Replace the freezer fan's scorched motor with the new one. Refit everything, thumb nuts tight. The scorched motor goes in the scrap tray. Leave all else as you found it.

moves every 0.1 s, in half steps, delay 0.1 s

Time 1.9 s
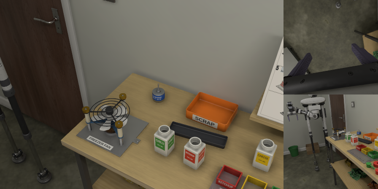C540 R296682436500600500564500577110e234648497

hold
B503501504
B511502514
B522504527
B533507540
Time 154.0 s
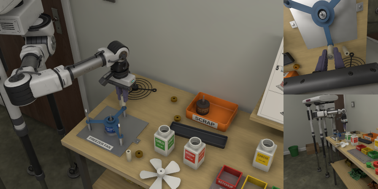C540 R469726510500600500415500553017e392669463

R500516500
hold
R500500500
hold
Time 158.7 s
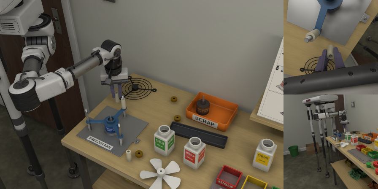C540 R460728522501600500400501495017e392674462

R445438435500538500500
R445438435501538502500e400472512
R444440434501538502500e400472519
R444442434500538500500e408474526
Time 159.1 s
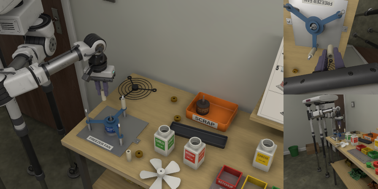C540 R449716510501600500402501520017e370669463

R447450439500534500500e408456535
R452460445501530502500e422454537
R466482461501522502500e450478526
R481502478498512501500
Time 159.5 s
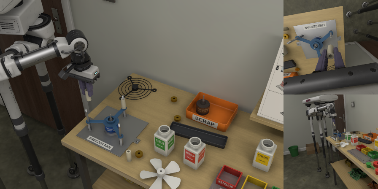C540 R436703495501600500412501548017e350661470

R493508490
hold
R500502500500500500500
hold
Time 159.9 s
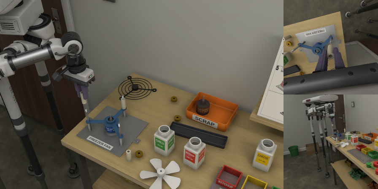C540 R433703492500600500415501553017e346661472

R500502500
R500516500
R500530500
R501534502
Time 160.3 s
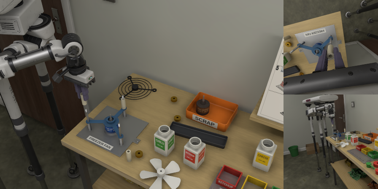C540 R433705492501600500415501553017e346662472

R501530502
R500524500
R499518498e498504501
R500510500e496496502
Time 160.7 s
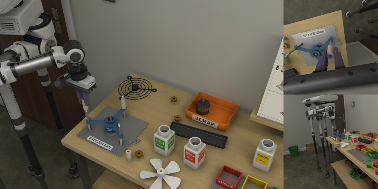C540 R433712492500600500415501553017e346665471

Re498496501
hold
hold
R500524500
R500548500
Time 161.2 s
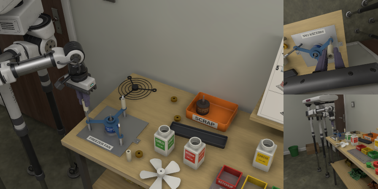C540 R433713492501600500415501553017e346665471

R500560500
R500558500
R498546501
R500530500500500500515e497512499
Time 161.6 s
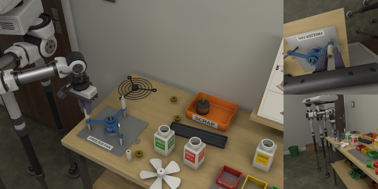C540 R434724492500600500415500553017e346672470

R500516500e496500500
hold
hold
hold
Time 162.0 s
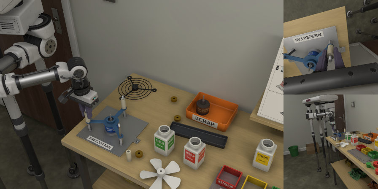C540 R433729492501600500415501553017e345673470

hold
hold
hold
R502476499
R502450499
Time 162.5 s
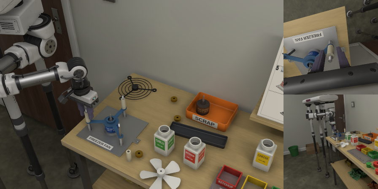C540 R433728492500600500415500553032e345673470

R500442500
R505446496500498500500
R519460480500490500500
R538474464500480500500e533490486
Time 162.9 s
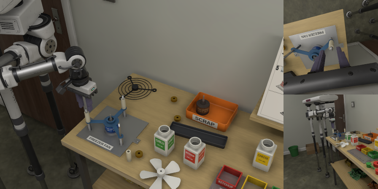C540 R434716491501600500414501551032e346668471

R555488447500470500500e549496481
R568496434500464500500e560500478
R573502430500462500500
R575506429498460501500
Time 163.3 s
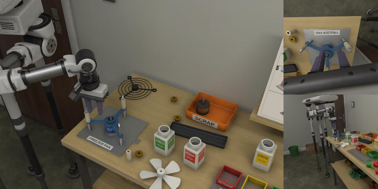C540 R445714481500600500406500534032e356667467

R573512430498460501500
R573516430499460498500e565512487
R571524431499462498500e568514490
R570532433497464499500e567516492
